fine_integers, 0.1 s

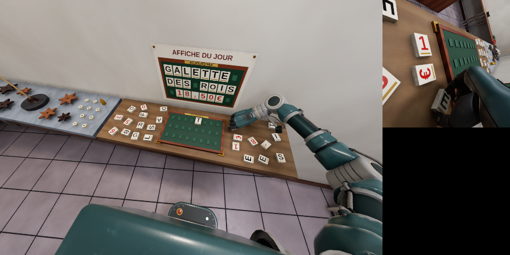R 560 -133 898, 33 22 -92, -56 83 0, 21, tips 15 22 124, 14 73 125, 6 44 71, -10 40 63, -21 40 57. Base. Camera 124 11 1465, 55 12 -82, 21 -98 0
55956,-13295,89828,-8123,26234,1640,2100,1488,2206,12416,1444,7259,12510,639,4353,7107,-1004,4002,6336,-2101,3963,5723,0,0,0

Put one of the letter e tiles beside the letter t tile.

55936,-12658,91951,-7309,26454,1493,669,1588,3506,12116,1644,5859,12210,636,4354,6873,-1006,4001,6123,-2046,3988,5607,0,-3,-3
